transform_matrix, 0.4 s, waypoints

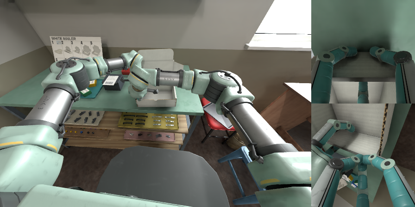R 545 174 83, 48 30 -83, -83 47 -31, 0, tips 0 -6 146, 3 2 144, -6 2 147. L 615 181 23, 0 0 -100, 82 58 0, 30, tips 0 23 146, 20 -11 145, -20 -11 145. Base. Head 7 46. Camera 101 9 491, 69 8 -72, 12 -99 0
right matrix: -0.301 -0.826 0.478 0.545 -0.830 0.473 0.296 0.174 -0.470 -0.307 -0.827 0.083; gripper: 0.000; thumb: 0.000 -0.006 0.146; index: 0.003 0.002 0.144; middle: -0.006 0.002 0.147
left matrix: -0.575 0.818 0.003 0.615 0.818 0.575 0.004 0.181 0.001 0.005 -1.000 0.023; gripper: 0.030; thumb: 0.000 0.023 0.146; index: 0.020 -0.011 0.145; middle: -0.020 -0.011 0.145
base: 0.000 0.000 0.000
head: 0.116 0.805

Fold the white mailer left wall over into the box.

right matrix: -0.308 -0.826 0.473 0.548 -0.831 0.475 0.288 0.174 -0.463 -0.304 -0.833 0.069; gripper: 0.051; thumb: 0.000 0.024 0.122; index: -0.031 -0.018 0.108; middle: 0.034 -0.020 0.105
left matrix: -0.575 0.818 0.002 0.617 0.818 0.575 0.003 0.182 0.001 0.004 -1.000 0.023; gripper: 0.034; thumb: 0.000 0.025 0.147; index: 0.022 -0.013 0.146; middle: -0.021 -0.012 0.146
